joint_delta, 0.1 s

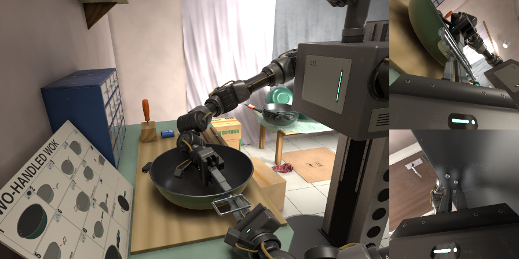R joints 70 -4 -80 50 -42 39 -39, 540 214 86, -29 91 -28, -8 -32 -95, 12. L joints 54 57 -90 83 15 60 -69, 527 244 72, 11 -99 9, -73 -2 69, 7. Torso joints 599. Base. Camera 699 729 475, -15 -92 -36, -98 18 -5

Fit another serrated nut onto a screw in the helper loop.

R501504498504501501495500 L501500498500498499499493
